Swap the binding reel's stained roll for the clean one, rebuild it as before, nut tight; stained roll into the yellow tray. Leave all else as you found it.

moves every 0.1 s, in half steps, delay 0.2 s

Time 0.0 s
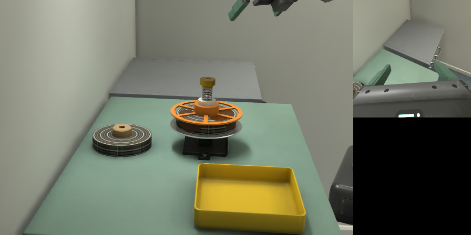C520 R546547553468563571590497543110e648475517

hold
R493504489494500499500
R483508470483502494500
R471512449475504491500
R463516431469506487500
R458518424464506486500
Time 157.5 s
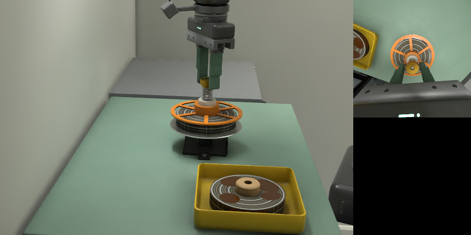C520 R518575505500600499457501590039e600474508

R502498500498402500500
R502500502498398500500
R500500502500398502500
R500500500500396502500
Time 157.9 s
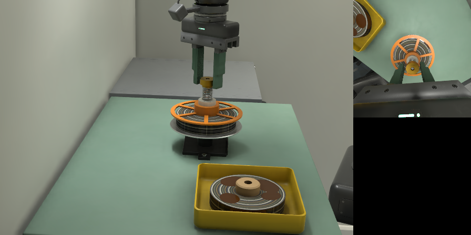C520 R518575505501600499414501552039e600474508

R502498500498396500500
R502498502498398500500
R500500502500398502500
R502500500500398502500
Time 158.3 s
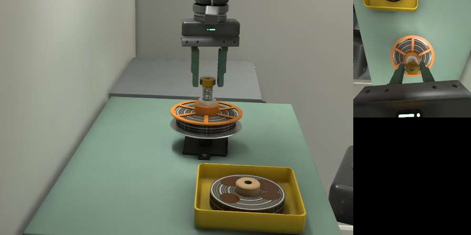C520 R518575505501600499401500485039e600474508

R502498500500398500500
R502498502500396500500
R500500502500396500500
R500500502500398500500
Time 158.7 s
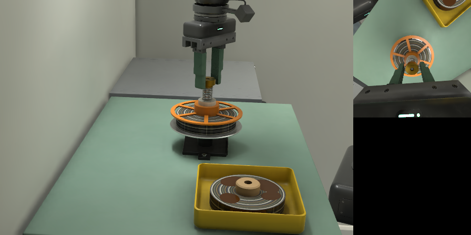C520 R518575505501600499440500420039e600474507

R502500500498398500500
R502498500498400500500
R502498502500432502500
R500500502500474502500
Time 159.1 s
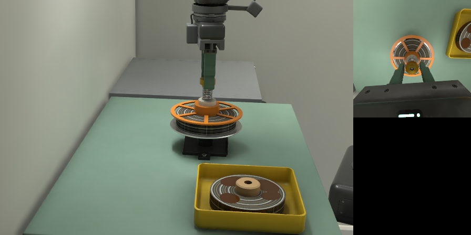C520 R518575505501600499524499403039e599474507

R502500500500496500500
hold
R500498500500500500461
hold
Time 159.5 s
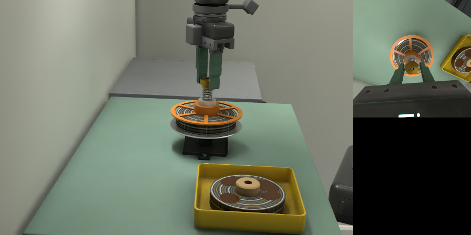C520 R518575505501600499543499410039e600474507

hold
R502500502
hold
hold
